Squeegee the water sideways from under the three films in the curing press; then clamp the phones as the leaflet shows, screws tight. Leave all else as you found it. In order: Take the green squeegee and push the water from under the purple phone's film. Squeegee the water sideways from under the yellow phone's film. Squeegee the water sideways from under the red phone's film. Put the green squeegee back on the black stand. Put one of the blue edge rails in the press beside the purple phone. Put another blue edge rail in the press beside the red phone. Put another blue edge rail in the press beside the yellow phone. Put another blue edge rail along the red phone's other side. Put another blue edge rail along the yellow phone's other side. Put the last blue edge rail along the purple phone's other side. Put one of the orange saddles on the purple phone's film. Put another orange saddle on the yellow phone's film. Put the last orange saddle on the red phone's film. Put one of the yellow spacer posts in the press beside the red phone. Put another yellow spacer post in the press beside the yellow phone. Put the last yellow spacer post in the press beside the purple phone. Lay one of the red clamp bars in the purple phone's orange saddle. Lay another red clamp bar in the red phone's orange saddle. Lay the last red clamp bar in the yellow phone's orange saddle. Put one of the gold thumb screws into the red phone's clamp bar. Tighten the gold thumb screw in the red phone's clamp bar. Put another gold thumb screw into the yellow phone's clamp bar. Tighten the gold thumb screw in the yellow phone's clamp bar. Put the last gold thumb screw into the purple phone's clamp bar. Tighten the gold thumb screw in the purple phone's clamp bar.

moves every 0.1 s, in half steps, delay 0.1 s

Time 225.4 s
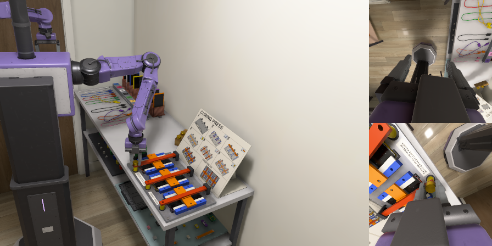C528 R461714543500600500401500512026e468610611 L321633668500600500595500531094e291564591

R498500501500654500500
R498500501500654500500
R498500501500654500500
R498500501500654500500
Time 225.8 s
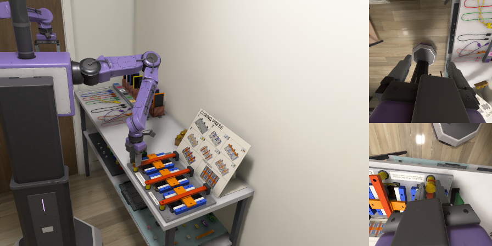C528 R461714543500600500442500581026e469609610 L321633668500600500595500531094e291564591

R500500500500654500500
R500498500500654500500
R500498500500654500500e504486489
R500498500500654500500
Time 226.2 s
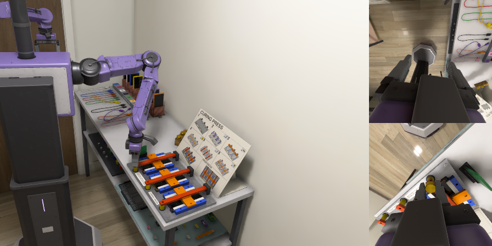C528 R461714543499600500521500598026e469608609 L321633668500600500595500531094e291564591

R500498500500654500500
R500498500500646500500
R500498500500606500500
R500498500500562500500
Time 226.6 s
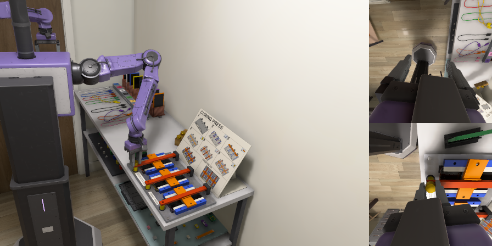C528 R461714543500600500586500552026e469607608 L321633668500600500595500531094e291564591

hold
hold
hold
hold
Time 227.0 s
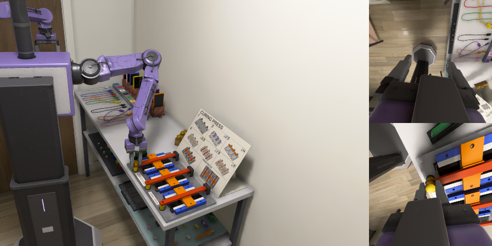C528 R461714543500600500594500535026e469607608 L321633668500600500595500531094e291564591

R500498500500500500511
hold
hold
hold
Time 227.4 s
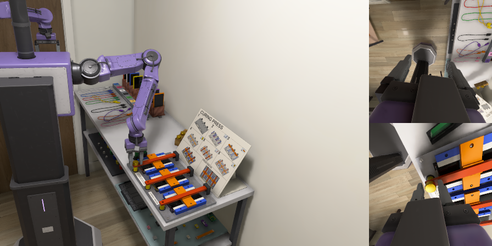C528 R461713543500600500594500535037e469606608 L321633668500600500595500531094e291564591

R497500499500492500500
R497500499500454500500
R497500499500410500500
R500500500500374500500
R500500500500356500500
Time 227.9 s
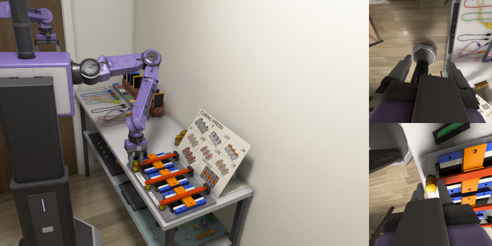C528 R461714543500600500580500559037e469607608 L321633668500600500595500531094e291564591

R500500500500348500500
R500500500500346500500
R500500500500346500500
R500500500500346500500
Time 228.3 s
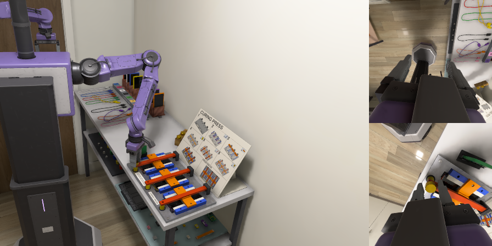C528 R461714543499600500512500599037e469608610 L321633668500600500595500531094e291564591

R500500500500348500500
R500500500500348500500
R500500500500346500500
R500500500500346500500
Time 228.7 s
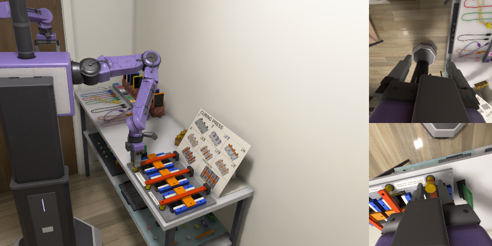C528 R461714543500600499435500576037e468609611 L321633668500600500595500531094e291564591

R499498498500346500500
R500500500500346500500
R500500500500346500500
R500500500501346502500
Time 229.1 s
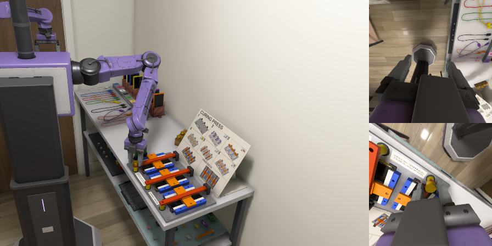C528 R461714543500600499400500503037e468611612 L321633668500600500595500531094e291564591

R500500500501348502500
R500500500500348500500
R500500500500348500500
R500500500500346500500
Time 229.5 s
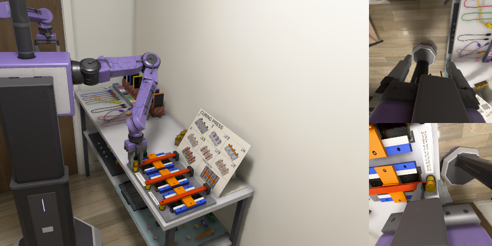C528 R461714543500600500430500428037e468612612 L321633668500600500595500531094e291564591

R500498500500346500500
R498500501500346500500
R500500500500346500500e498504505
R499500498500346500500
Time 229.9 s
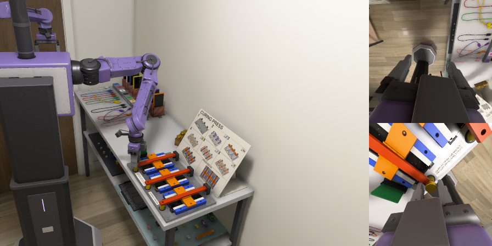C528 R461714543500600500506500400037e467614613 L321633668500600500595500531094e291564591

R500500500500346500500
R499500498500348500500
R500500500500348500500
R500500500500354500462
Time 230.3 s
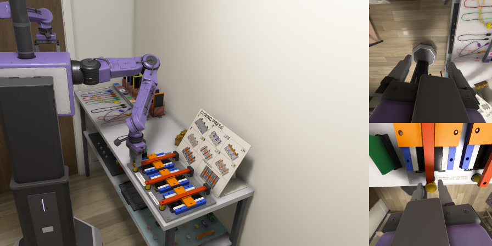C528 R461714543500600501578500437037e467615614 L321633668500600500595500531094e291564591

R500498500500392500500
hold
R498498501500474500500
R498500501500500500500
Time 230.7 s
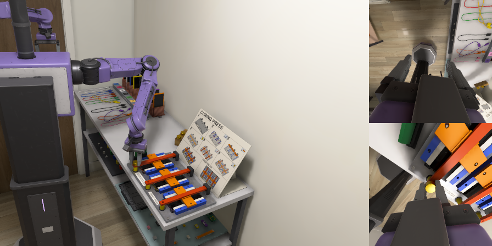C528 R461714543500600501599500488026e467616614 L321633668500600500595500531094e291564591

R498500501500544500500
R498500501500590500500
R498500501500628500500
R498498501500644500500
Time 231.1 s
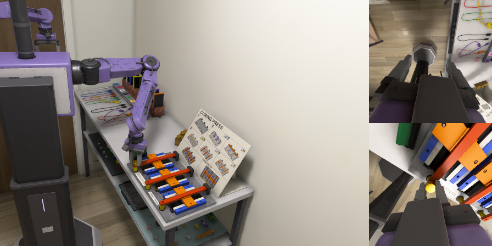C528 R461714543500600501593500464026e467615614 L321633668500600500595500531094e291564591

R498498501500650500500
R498498501500652500500
R498498501500654500500
R498498501500654500500
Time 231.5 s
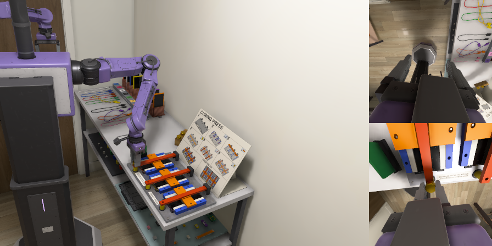C528 R461714543500600500538500408026e467614613 L321633668500600500595500531094e291564591

R498498501500654500500
R498498501500654500500
R498498501500654500500
R498498501500654500500
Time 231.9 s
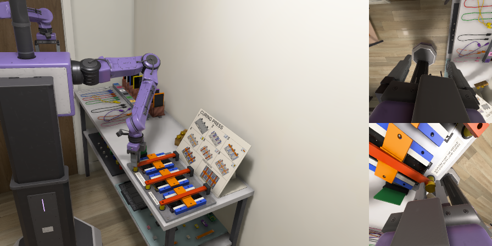C528 R461714543500600500457500410026e468612612 L321633668500600500595500531094e291564591

R498498501500654500500
R498498501500654500500
R498498501500654500500
R498500501500652500500
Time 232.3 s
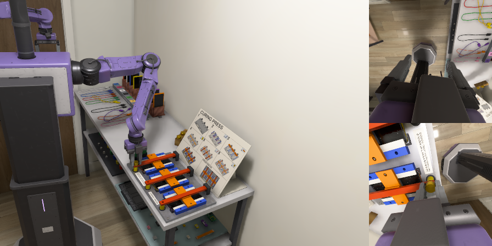C528 R461714543500600500404500471026e468611612 L321633668500600500595500531094e291564591

R498500501500652500500
R498500501500654500500
R498500501500654500500
R498500501500654500500e504486489
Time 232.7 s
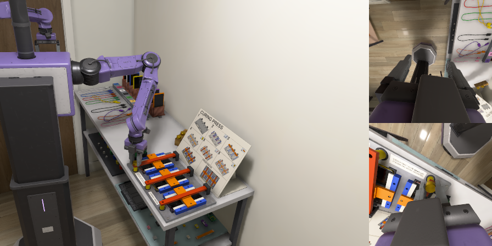C528 R461714543500600500414500551026e468610611 L321633668500600500595500531094e291564591

R498500501500654500500
R498500501500654500500
R498500501500654500500
R498500501500652500500
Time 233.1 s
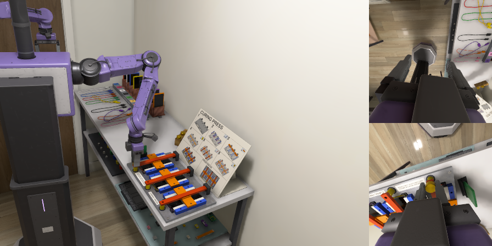C528 R461714543500600500480500598026e469608609 L321633668500600500595500531094e291564591

R498498501500654500500
R498498501500654500500
R498498501500654500500
R498498501500646500500
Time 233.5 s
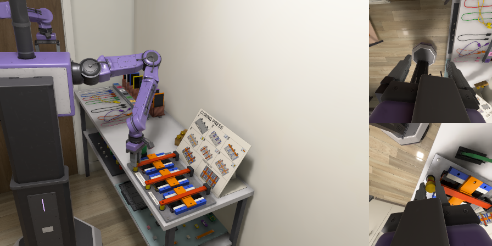C528 R461714543499600500559500581026e469607609 L321633668500600500595500531094e291564591

R498498501500606500500
R498498501500562500500
hold
hold
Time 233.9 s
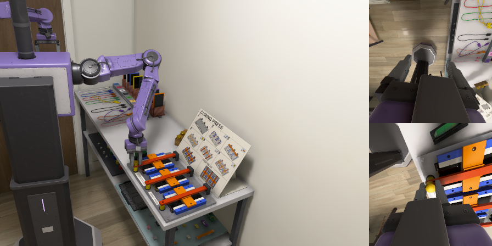C528 R461714543500600500593500537026e469607608 L321633668500600500595500531094e291564591

hold
hold
R498498501500500500512
hold
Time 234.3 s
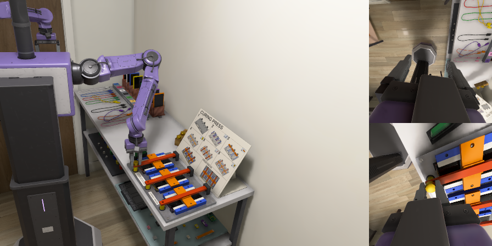C528 R461714543500600500594500535031e469607608 L321633668500600500595500531094e291564591

R500498500500492500500
R502500499500452500500
R502500499500408500500
R500500500500372500500
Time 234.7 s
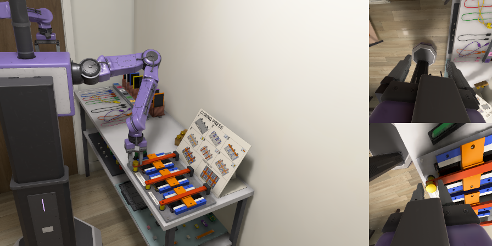C528 R461714543500600500589500546038e469607608 L321633668500600500595500531094e291564591

R499500498500356500500
R499500498500350500500
R499500498500348500500
R500500500500346500500
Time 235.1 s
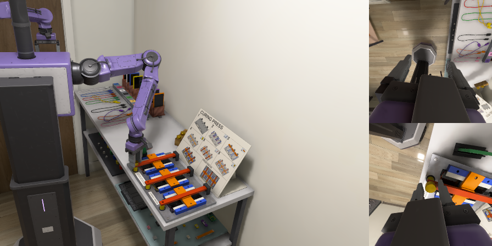C528 R461714543499600500533500595038e469608609 L321633668500600500595500531094e291564591

R500500500500346500500
R500500500500346500500
R500500500500346500500
R500500500500346500500
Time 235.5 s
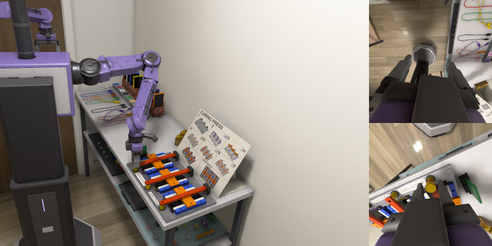C528 R461714543500600499452500588038e469609610 L321633668500600500595500531094e291564591

R500500500500346500500
R500500500500348500500
R500498500500348500500
R498500501501348502500
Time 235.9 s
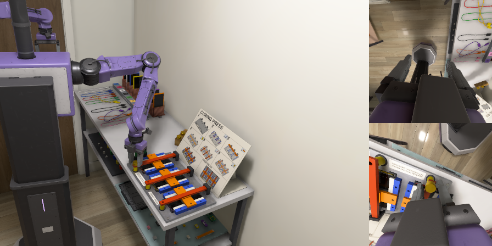C528 R461714543500600499403500524038e468610611 L321633668500600500595500531094e291564591

R500500500501346502500
R500500500500346500500
R500500500500346500500e499506498
R499500498500346500500
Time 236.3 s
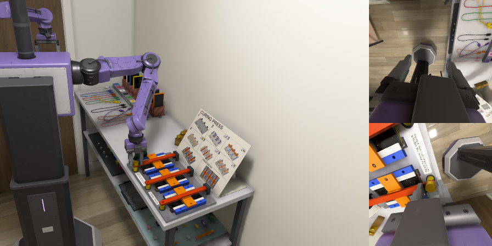C528 R461714543500600500417500444038e468612612 L321633668500600500595500531094e291564591

R500500500500346500500
R500500500500346500500
R500498500500348500500
R500498500500348500500
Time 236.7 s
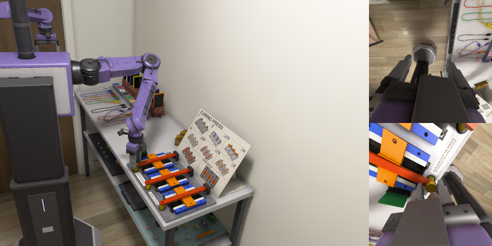C528 R461714543501600500486500401038e468613613 L321633668500600500595500531094e291564591

R499500498500348500500
R498500501500346500500
R500500500500346500500
R500500500498346501500
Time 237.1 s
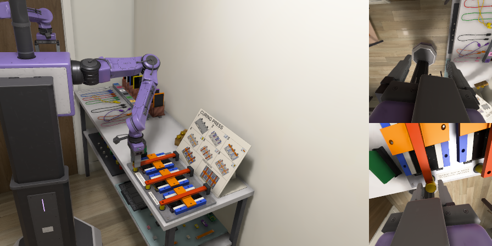C528 R461714543500600501563500423038e467614613 L321633668500600500595500531094e291564591

R500500500498354501462
R500500500500392500500
hold
R498500501500474500500
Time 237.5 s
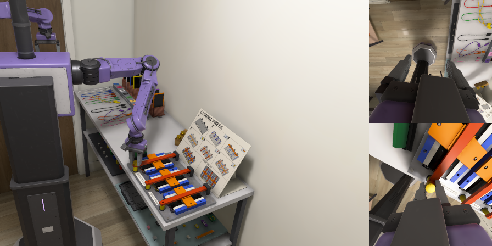C528 R461714543500600500599500484026e467616615 L321633668500600500595500531094e291564591

R498500501500500500500
R498500501500544500500
R498500501500590500500
R498500501500628500500
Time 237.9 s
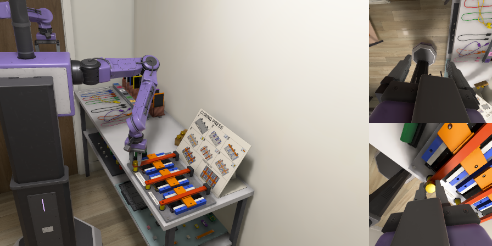C528 R461714543500600500598500479026e467615614 L321633668500600500595500531094e291564591

R498500501500644500500
R498500501500652500500
R498500501500652500500
R498500501500654500500
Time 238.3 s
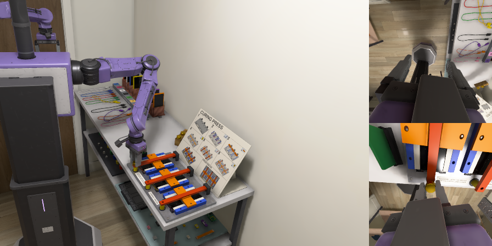C528 R461714543500600500556500417026e467614613 L321633668500600500595500531094e291564591

R498500501500654500500
R498498501500654500500
R498498501500654500500
R498498501500654500500
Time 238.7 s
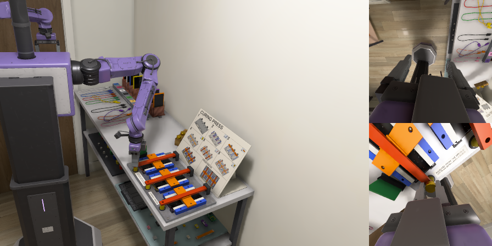C528 R461714543500600500477500403026e468613613 L321633668500600500595500531094e291564591

R498498501500654500500
R498498501500654500500
R498498501500652500500
R498500501500652500500e504484494
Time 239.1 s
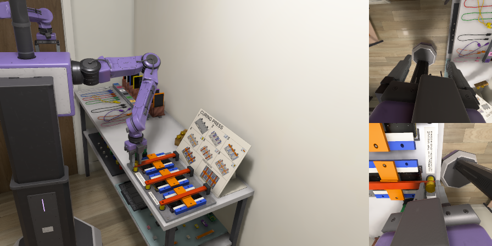C528 R461714543500600500412500452026e468612612 L321633668500600500595500531094e291564591

R498500501500654500500
R498500501500654500500
R498500501500654500500
R498500501500654500500
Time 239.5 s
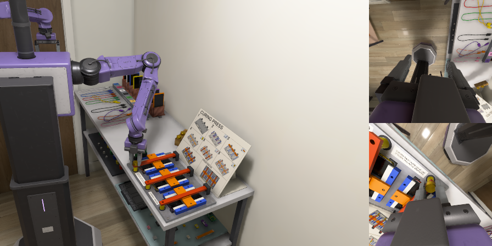C528 R461714543500600500403500522026e469610611 L321633668500600500595500531094e291564591

R498500501500654500500
R498500501500654500500
R498500501500654500500
R498500501500652500500
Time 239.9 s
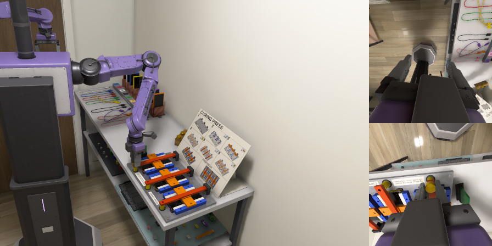C528 R461714543500600500460500592026e469609610 L321633668500600500595500531094e291564591

R498500501500652500500
R500500500500654500500
R500500500500654500500
R500500500500654500500
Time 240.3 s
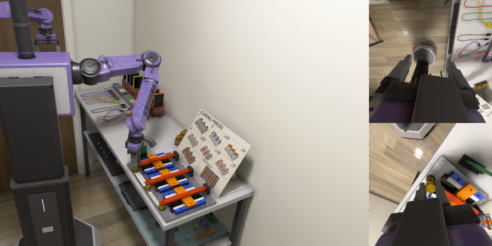C528 R461714543500600500541500591026e469608609 L321633668500600500595500531094e291564591

R500500500500646500500
R500500500500608500500
hold
R498498501500526500500
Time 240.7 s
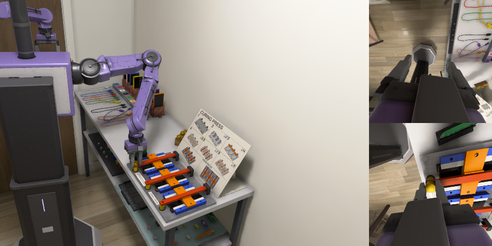C528 R461714543500600500591500541026e469607608 L321633668500600500595500531094e291564591

hold
hold
hold
R498498501500500500512
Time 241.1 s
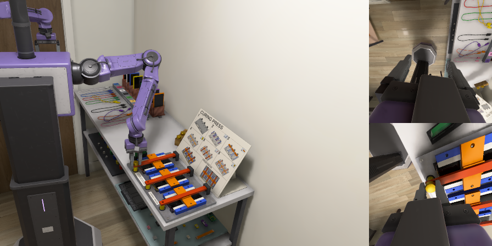C528 R461714543500600500594500535026e469607608 L321633668500600500595500531094e291564591

hold
hold
hold
R501500497500492500500
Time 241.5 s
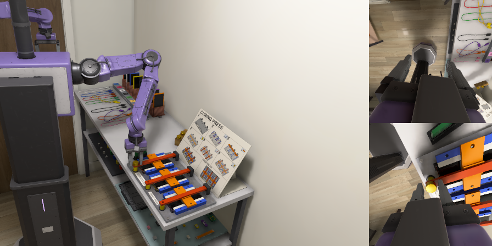C528 R460714543500600500594500535038e469607608 L321633668500600500595500531094e291564591

R502500499500456500500
R500500500500412500500
R500500500500376500500
R500500500500360500500
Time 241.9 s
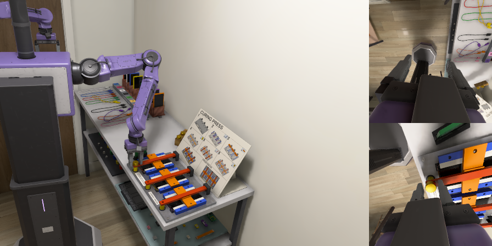C528 R461714543500600500581500559038e469607609 L321633668500600500595500531094e291564591

R499500498500354500500
R499500498500352500500
R499500498500352500500
R500500500500352500500
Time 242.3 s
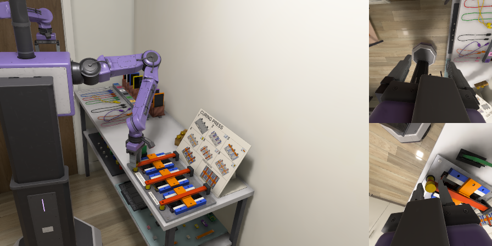C528 R461714543500600500516500599038e469609610 L321633668500600500595500531094e291564591

R500500500500352500500
R500500500500352500500
R500500500500352500500e500500500
R500500500500358500462
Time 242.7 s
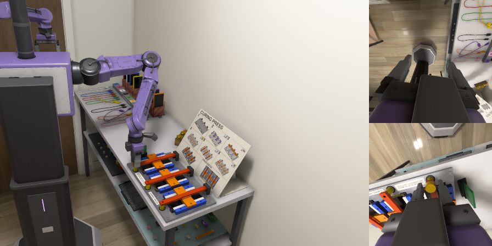C528 R461714543500600500440500580038e469610611 L321633668500600500595500531094e291564591

R500500500500396500500
R498500501500440500500
hold
R498500501500500500500
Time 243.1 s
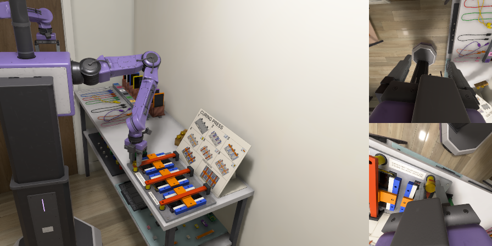C528 R461714543500600500407500537026e469610610 L321633668500600500595500531094e291564591

R498500501500542500500
R498500501500588500500
R498500501500624500500
R498500501500640500500
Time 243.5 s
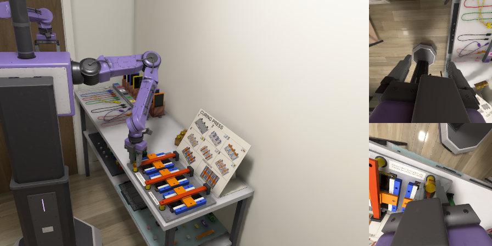C528 R461714543500600500419500559026e469609610 L321633668500600500595500531094e291564591

R498500501500646500500
R498500501500648500500
R498500501500650500500
R498500501500646500500
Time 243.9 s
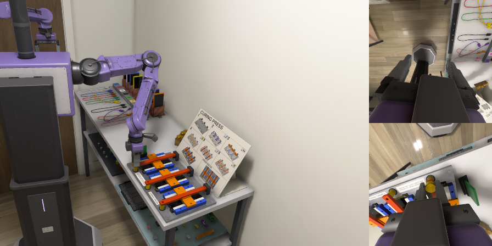C528 R461714543500600500483500599026e469608609 L321633668500600500595500531094e291564591

R500500500500464500500
hold
hold
hold
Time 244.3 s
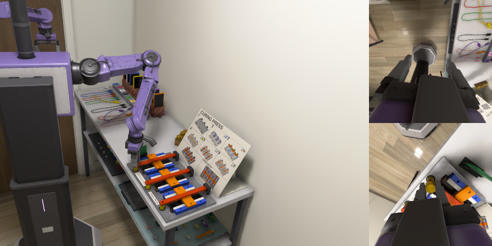C528 R461714543500600500494500600026e469608610 L321633668500600500595500531094e291564591

hold
R501500502500532500500
R501500502500570500500
R501500502500572500500
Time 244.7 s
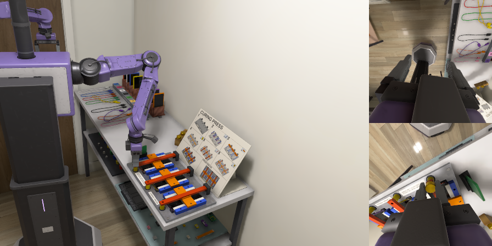C528 R461714543500600500485500599026e469608610 L321633668500600500595500531094e291564591

hold
hold
hold
hold
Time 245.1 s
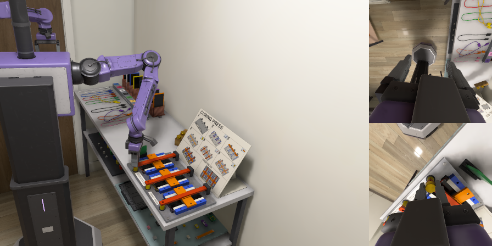C528 R461714543499600500510500600026e469608609 L321633668500600500595500531094e291564591

hold
R500500500500504500512
hold
hold
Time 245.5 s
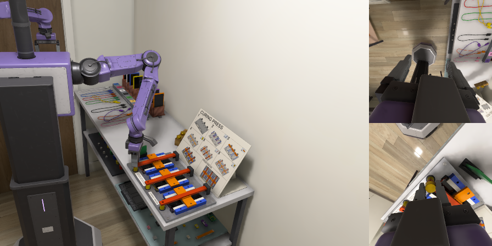C528 R461714543499600500511500599038e469608609 L321633668500600500595500531094e291564591

hold
hold
hold
R500476500
R503456505500498500500
